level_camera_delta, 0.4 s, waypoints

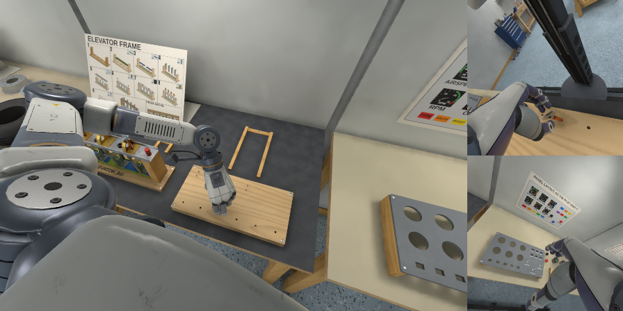R 580 146 -54, 0 100 0, 56 0 83, 96, tips 15 -12 123, 21 106 124, 4 106 125, -13 107 122, -28 104 102. L -52 602 275, 0 100 0, -36 0 93, 23, tips 15 -28 124, 24 -66 125, 6 -65 125, -10 -40 66, -21 -39 60. Base. Camera 702, 0 79 62, 100 0 0

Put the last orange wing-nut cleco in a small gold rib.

R500500500 L500503500500500500491t500495500i500505500m500504500r500500500l500500500 B500500500
